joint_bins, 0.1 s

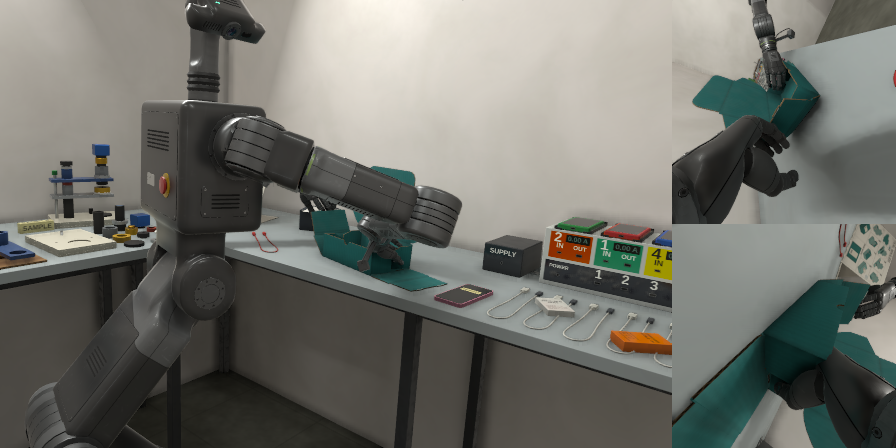R joints 70 36 -95 105 16 -37 -13, 534 -36 28, 85 -8 -52, -2 98 -18, 0, tips 16 40 123, 20 53 126, 4 51 124, -12 48 120, -27 48 109. L joints 42 59 -33 88 105 -67 -86, 511 314 87, 42 -12 -90, -2 99 -14, 35, tips 15 -22 124, 21 -72 125, 4 -72 125, -13 -72 122, -28 -75 109. Torso joints 306. Base. Camera -407 -1064 395, 57 80 -19, 82 -57 5

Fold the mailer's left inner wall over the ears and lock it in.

128 128 128 128 128 128 128 1 128 128 128 128 128 128 128 128 128 128 128 128 128 128 128 132 125 126 134 123 129 139 93 128 128 128 128 128 128 128 128 128 128 128 128 128 128 128 128 128 128 128
